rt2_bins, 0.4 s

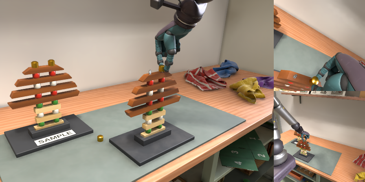R 469 59 245, 0 0 -100, 97 -26 0, 4, tips 16 32 124, 16 58 125, 7 45 70, -10 42 62, -22 41 56. Base. Camera 29 537 394, 71 -62 -33, -64 -77 4

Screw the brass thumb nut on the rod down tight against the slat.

0 128 128 128 128 128 128 222 122 125 128 133 131 128 128 128 128 128 128 128 128 128 128 128 128 128
